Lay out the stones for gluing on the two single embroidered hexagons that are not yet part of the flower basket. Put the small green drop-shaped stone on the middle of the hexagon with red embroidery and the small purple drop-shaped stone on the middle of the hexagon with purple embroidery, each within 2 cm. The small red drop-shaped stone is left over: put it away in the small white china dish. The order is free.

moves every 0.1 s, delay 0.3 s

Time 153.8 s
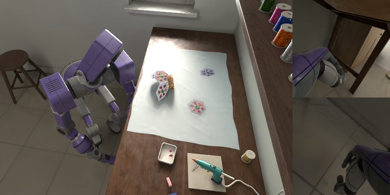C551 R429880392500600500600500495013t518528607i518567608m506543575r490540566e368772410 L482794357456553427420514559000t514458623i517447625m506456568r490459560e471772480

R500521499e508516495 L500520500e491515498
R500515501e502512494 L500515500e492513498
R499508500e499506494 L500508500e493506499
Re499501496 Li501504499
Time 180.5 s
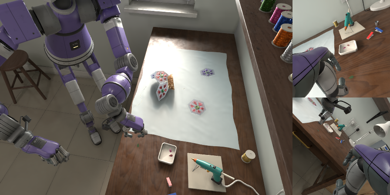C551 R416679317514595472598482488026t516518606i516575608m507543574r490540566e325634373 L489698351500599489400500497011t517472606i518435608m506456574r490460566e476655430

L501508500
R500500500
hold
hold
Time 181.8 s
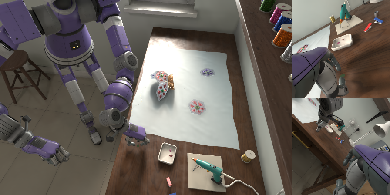C551 R416679317514595472598482488026t516518606i516575608m507543574r490540566e325634373 L490709348500599490400500497011t517472606i518435608m506456574r490460566e476651427

hold
hold
hold
hold
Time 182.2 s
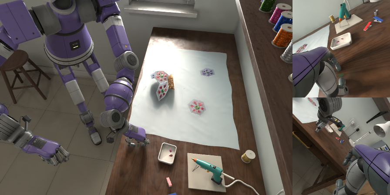C551 R416679317514595472598482488026t516518606i516575608m507543574r490540566e325634373 L490710348500599490400500497011t517472606i518435608m506456574r490460566e476651426

L500501500
L500502501
L500502501
L500502501
L500502500
Lt500497500i500503500
Lt500495500i500505500
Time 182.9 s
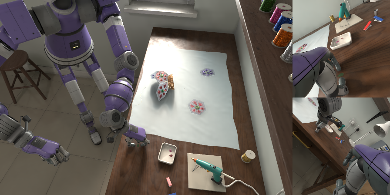C551 R416679317514595472598482488026t516518606i516575608m507543574r490540566e325634373 L490711348500599490400500497011t517472606i518435608m506456574r490460566e476651426

hold
Li500505500
Lt500498500i500505500
hold
Lt500498500i500504500
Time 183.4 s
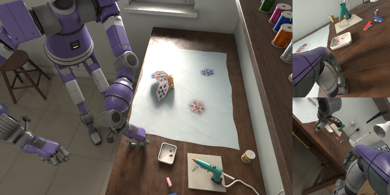C551 R416679318514595472598482488026t516518606i516575608m507543574r490540566e325634373 L490711348500599490400500497004t517467606i518440607m506456574r490460566e476651426

Lt500497500i500504500
Li500504500
Lt500501500i500500501
Lt501499499i501502499m500500499r500500499
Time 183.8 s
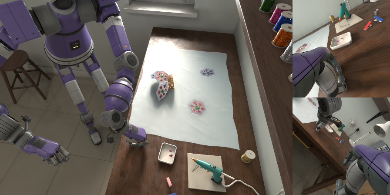C551 R416679318514595472598482488026t516518606i516575608m507543574r490540566e325634373 L490711348500599490400500497000t517465606i519445607m506456574r490460566e476651426

L499501500t501498498i501503498m500500497r500500497
Lt501496498i501504498
Lm500500497r500500497
L500501500m500500497r500500497
Lm500500497
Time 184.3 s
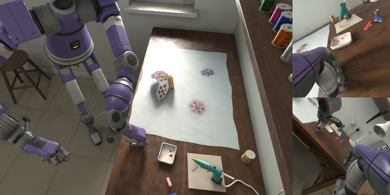C551 R416679317514595472598482488026t516518606i516575608m507543574r490540566e325634373 L490711348500599490400500497000t518464605i519445607m506456572r490460564e476651426

L500502500t500497499m500500497r500500497
hold
Li500504498m500500497r500499498
hold
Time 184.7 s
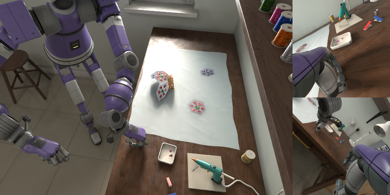C551 R416679318514595472598482488026t516518606i516575608m507543574r490540566e325634373 L490711348500599490400500497000t518464605i519445608m506456567r490460560e476651426

hold
L500500500m500499499r500499499
L500499500
L501497500e505496499
L501495501e507494499
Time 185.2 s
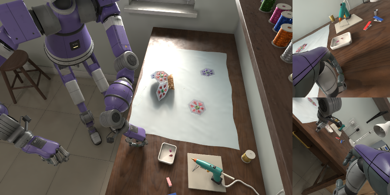C551 R416679318514595472598482488026t516518606i516575608m507543574r490540566e325634373 L490711348500599490400500497000t517464605i519445607m507456565r490459559e476651426

L502493501e507495500
L503491501
L505491502
L507491503
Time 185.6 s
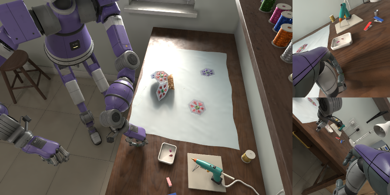C551 R416679317514595472598482488026t516518606i516575608m507543574r490540566e325634373 L490709348500599490400500497000t518464605i519445608m507455564r490458558e478649426

L509492503
L509492503
L505495502
hold
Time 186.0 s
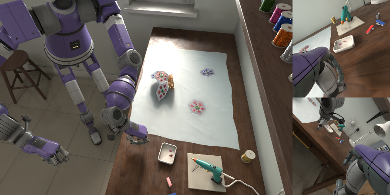C551 R416679317514595472598482488026t516518606i516575608m507543574r490540566e325634373 L492706349500599490400500497000t518464605i519445608m507455564r490458558e482649428

hold
hold
L505496498500499499500
L511490495499497499500
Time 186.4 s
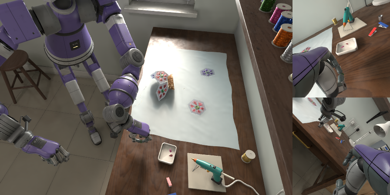C551 R416679317514595472598482488026t516518606i516575608m507543574r490540566e325634373 L494704350500599490400500497000t518464605i519445608m507455564r490458558e483649428

L518484493499495499500
L523481494499494498500
L531477496498492497500
L537476500497490497500
L541477506497488496500t500498500
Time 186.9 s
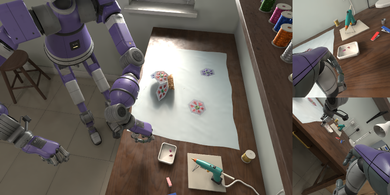C551 R416679317514595472598482488026t516518606i516575608m507543574r490540566e325634373 L499700348502599489400501492000t518464605i519445608m507455564r490458558e484645426

L545478512497486495500
L544481517496485495500e519491507
L544485523496484495500e521494511
L542489528496484495500e521498515
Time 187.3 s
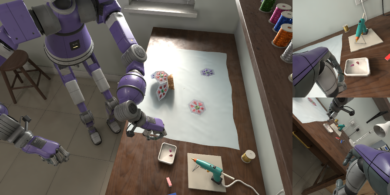C551 R416679317514595472598482488026t516518606i516575608m507543574r490540566e325634373 L515690349509599486403505477000t517465606i519446607m507455564r490458558e489640426

L540492531497484495500e519501517
L540495534497484495500t501496498e519502519
L538498536497485495500e519504521
L535500538497486495500e518505523
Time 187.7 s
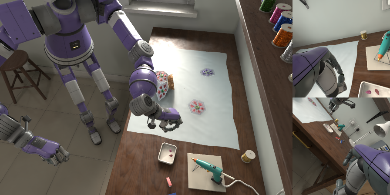C551 R416679317514595472598482488026t516518606i516575608m507543574r490540566e325634373 L533684358519597483411510456000t517465607i519447607m507455564r490458558e497638431

L533503540497486495500e517507525
L530505540497487496500e516507526
L529507541497488496500
L526509540498490497500
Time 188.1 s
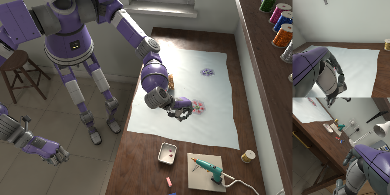C551 R416679317514595472598482488026t516518606i516575608m507543574r490540566e325634373 L549683373529594484423513438000t517465607i519447607m507455564r490458558e505640441

L522510538498493498500
L517510534499496499500
L513509527
L508508520
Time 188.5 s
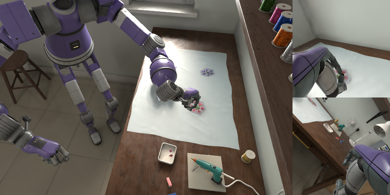C551 R416679317514595472598482488026t516518606i516575608m507543574r490540566e325634373 L561686390536592486435514426000t517465607i519447607m507455564r490458558e511644453

L505506514
L502503507
hold
L500500500
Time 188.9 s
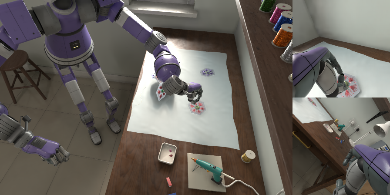C551 R416679317514595472598482488026t516518606i516575608m507543574r490540566e325634373 L566690401537592486436514424000t517465607i519447607m507455564r490458558e513646461

hold
L501501500
L502506500501499502500
L504512500502499505500i500502499
L506520500502499509500
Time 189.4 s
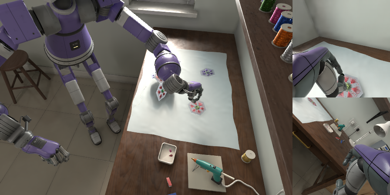C551 R416679317514595472598482488026t516518606i516575608m507543574r490540566e325634373 L566690402537592486436514424000t517465607i519447607m507455564r490458558e513646462

L507526501503499512500e496495485
L506526501503499512500
L505523500503499511500
L503519500502500508500
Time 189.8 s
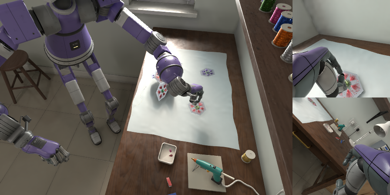C551 R416679317514595472598482488026t516518606i516575608m507543574r490540566e325634373 L568698402526596489436509424000t517465607i519447607m507455564r490458558e512645457

L502514500501500504500
L501510500
L501507500
L500505500
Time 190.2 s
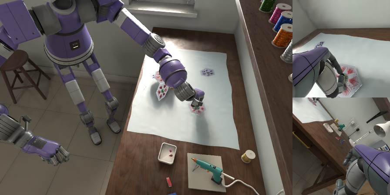C551 R416679317514595472598482488026t516518606i516575608m507543574r490540566e325634373 L569706402515599493436504423000t517465607i519447607m507455564r490458558e509644450

L500503500t501495497i500501500
hold
hold
L500500500
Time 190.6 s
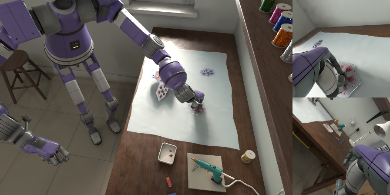C551 R416679317514595472598482488026t516518606i516575608m507543574r490540566e325634373 L569709402515599493436504423000t517465607i519446607m507455564r490458558e508644449

hold
Lt500497499i501504498
L500501500
Lt500499499i501503498
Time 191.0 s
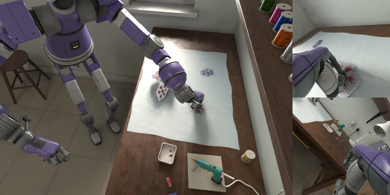C551 R416679317514595472598482488026t516518606i516575608m507543574r490540566e325634373 L569709402515599493436504423000t518464605i519445608m507455564r490458558e508644449

L500501500t500499500i500501500
Lt500500499i499499500
Lt500501500i499498500
Lt500502500i499497500
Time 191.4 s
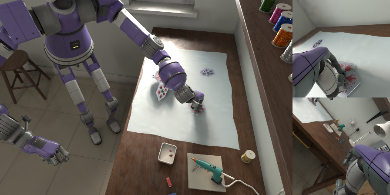C551 R416679317514595472598482488026t516518606i516575608m507543574r490540566e325634373 L569709402515599493436504423000t518464606i519445608m507455564r490458558e508644449

Lt500503501i499495500m500500502r500501502
Lt500502501r500501505
Li500498499m500501507r500501506
Lt500502500i500498499m500501507r500501505
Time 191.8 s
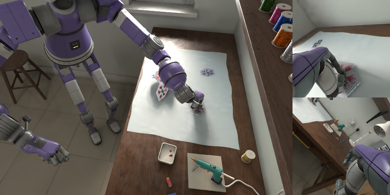C551 R416679317514595472598482488026t516518606i516575608m507543574r490540566e325634373 L569709402515599493436504423002t518465606i518442609m507455565r490458558e508644449

Lm500501506r500501503
L500499500t500503500i500497500r500500502
L500496500m500500502
L500493500t500503500i500497500r500500501
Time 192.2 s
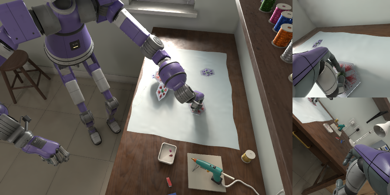C551 R416679317514595472598482488026t516518606i516575608m507543574r490540566e325634373 L569709402515599493436504423005t518468606i518438608m507457572r490460565e508644449

L500488500i499498500
L500484500t500503500i499497500
L500479500499502498500t499507501i499493500
L499474501499503495500t498511501i499488500
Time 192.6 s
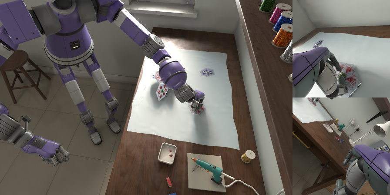C551 R416679317514595472598482488026t516518606i516575608m507543574r490540566e325634373 L569707402515599493436504423009t518470606i518436608m507457574r490460566e508644450

L496468503498505491500t497514506i498485506
L492463504498507489500t497515510i498488509e514498532
L489463507497508488500i499493508
L487466509497508487500t499505505i500496504
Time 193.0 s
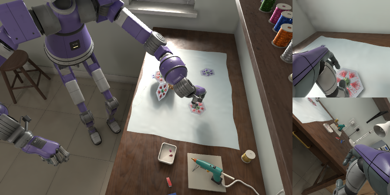C551 R416679317514595472598482488026t516518606i516575608m507543574r490540566e325634373 L569698402519598491434506425023t516479607i517426608m507457574r490460566e511644455

L484469511497507488500i500498502
L482472512498506489500t501500501
L483477511498505491500
L484483510499504493500
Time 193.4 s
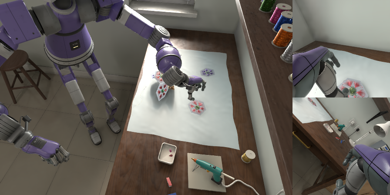C551 R416679317514595472598482488026t516518606i516575608m507543574r490540566e325634373 L564681406537591483428517433041t514492617i515415618m507457574r490460566e517643471

L488489508499503495500
L491493506500502497500
L495496503
hold
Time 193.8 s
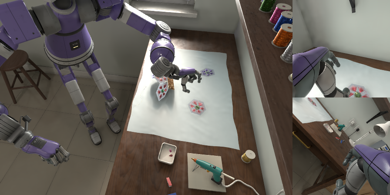C551 R416679317514595472598482488026t516518606i516575608m507543574r490540566e325634373 L558673410546586478426523437041t515492618i515414618m507457574r490460566e519642479

hold
hold
hold
hold
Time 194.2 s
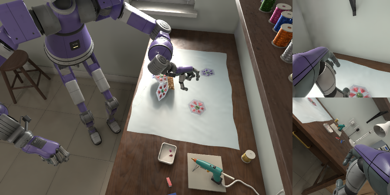C551 R416679317514595472598482488026t516518606i516575608m507543574r490540566e325634373 L557672411546586478425524438041t515492618i515414618m507457574r490460566e519642480

hold
hold
hold
hold
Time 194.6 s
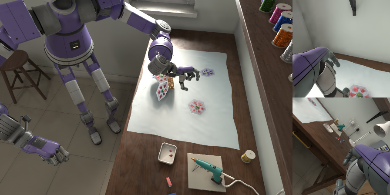C551 R416679317514595472598482488026t516518606i516575608m507543574r490540566e325634373 L557672411546586478425524438041t515492618i515414618m507457574r490460566e519642480

hold
